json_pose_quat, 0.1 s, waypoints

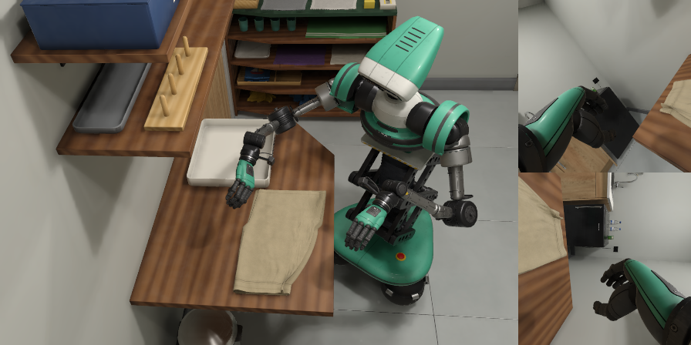R 752 -206 241, 74 -25 -62, 43 89 15, 40, tips 15 19 124, 21 74 125, 4 74 125, -12 75 122, -28 77 109. L 616 197 203, 60 0 -80, -80 -2 -60, 40, tips 15 -19 124, 21 -74 125, 4 -74 126, -12 -75 121, -27 -77 109. Base. Camera 1484 718 1552, -48 -51 -71, -67 74 -7
{"right": {"position": [0.752, -0.206, 0.241], "rotation": [0.434, 0.231, 0.870, -0.029], "gripper": 0.040, "thumb": [0.015, 0.019, 0.124], "index": [0.021, 0.074, 0.125], "middle": [0.004, 0.074, 0.125], "ring": [-0.012, 0.075, 0.122], "little": [-0.028, 0.077, 0.109]}, "left": {"position": [0.616, 0.197, 0.203], "rotation": [0.219, -0.677, 0.665, -0.225], "gripper": 0.040, "thumb": [0.015, -0.019, 0.124], "index": [0.021, -0.074, 0.125], "middle": [0.004, -0.074, 0.126], "ring": [-0.012, -0.075, 0.121], "little": [-0.027, -0.077, 0.109]}, "base": [0.000, 0.000, 0.000]}

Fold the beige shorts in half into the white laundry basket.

{"right": {"position": [0.722, -0.179, 0.211], "rotation": [0.150, 0.333, 0.930, 0.039], "thumb": [0.015, 0.018, 0.124], "ring": [-0.013, 0.075, 0.122]}, "left": {"position": [0.616, 0.197, 0.204], "rotation": [0.222, -0.677, 0.665, -0.226], "index": [0.021, -0.075, 0.125], "middle": [0.004, -0.075, 0.125]}}
